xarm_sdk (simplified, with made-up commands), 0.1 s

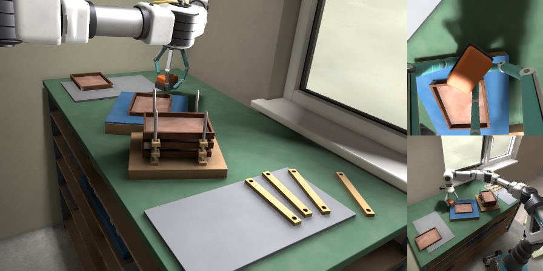R 620 -485 881, -2 7 -100, -60 -80 -4, 45, tips 0 -44 198, 17 14 197, -18 11 197. Base. Camera -606 -572 1290, 90 -4 -44, -1 -100 8
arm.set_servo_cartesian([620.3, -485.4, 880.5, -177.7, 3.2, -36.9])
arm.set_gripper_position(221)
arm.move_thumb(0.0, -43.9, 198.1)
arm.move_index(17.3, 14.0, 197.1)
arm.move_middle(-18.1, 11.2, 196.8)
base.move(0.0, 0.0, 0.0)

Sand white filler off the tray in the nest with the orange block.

arm.set_servo_cartesian([636.8, -443.9, 869.6, -178.8, 2.8, -27.3])
arm.set_gripper_position(145)
arm.move_thumb(0.0, -5.2, 188.5)
arm.move_index(16.8, -11.9, 192.1)
arm.move_middle(-19.0, -9.5, 193.3)
base.move(0.1, 0.0, 0.0)
